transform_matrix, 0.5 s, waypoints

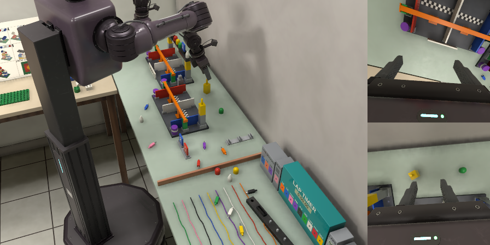R 591 -76 928, 30 -12 -94, -37 -93 0, 49. L 548 347 973, 0 0 -100, -18 -98 0, 110. Base. Camera -514 -1220 1963, 49 59 -64, 75 -66 -3
right matrix: 0.878 -0.371 0.304 0.591 -0.350 -0.929 -0.122 -0.076 0.327 0.001 -0.945 0.928; gripper: 0.049
left matrix: 0.983 -0.181 -0.001 0.548 -0.181 -0.983 -0.001 0.347 -0.001 0.001 -1.000 0.973; gripper: 0.110
base: 0.000 0.000 0.000

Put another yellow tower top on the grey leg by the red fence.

right matrix: 0.915 0.008 0.403 0.631 0.006 -1.000 0.006 -0.039 0.403 -0.003 -0.915 0.897
left matrix: 0.983 -0.181 -0.001 0.548 -0.181 -0.983 -0.001 0.348 -0.001 0.001 -1.000 0.973
